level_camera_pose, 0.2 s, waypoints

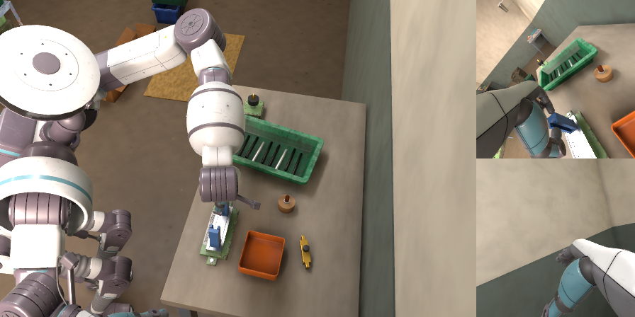R -118 794 221, 83 53 17, 40 -35 -85, 119, tips 21 -14 152, 30 130 154, 6 130 155. L -45 1024 683, -21 98 1, -21 -4 -98, 20, tips 24 -30 133, 25 -86 136, 9 -54 92. Base. Camera 1122, 0 78 63, 100 0 0
R471698305583553517540465415119t500500500i500500500m500500500 L489756421479598501479496402020t500500500i500500500m500500500 B500500500

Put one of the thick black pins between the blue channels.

R470698305 L490748422481598500476496403020i500499500
